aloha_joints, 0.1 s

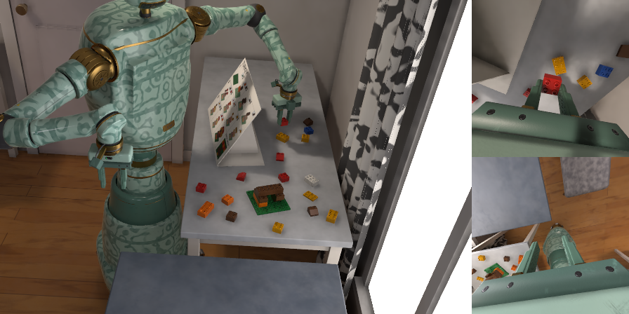R joints -9 77 22 133 133 -131 -41, 301 -399 311, 0 0 -100, -81 -59 0, 45. L joints 69 82 -98 101 97 -68 9, 345 484 114, 0 0 -100, 52 85 0, 31. Torso joints 376. Base. Camera 1184 -1142 1265, -44 67 -60, 81 59 7
[1.199, 1.438, -1.706, 1.761, 1.699, -1.182, 0.162, 0.28, -0.162, 1.342, 0.389, 2.314, 2.325, -2.287, -0.709, 0.41, 0.376, 0.000, 0.000, 0.000]

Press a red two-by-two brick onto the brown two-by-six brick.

[1.201, 1.438, -1.705, 1.767, 1.697, -1.189, 0.170, 0.19, -0.161, 1.339, 0.388, 2.309, 2.323, -2.288, -0.714, 0.41, 0.376, 0.012, -0.003, -0.063]
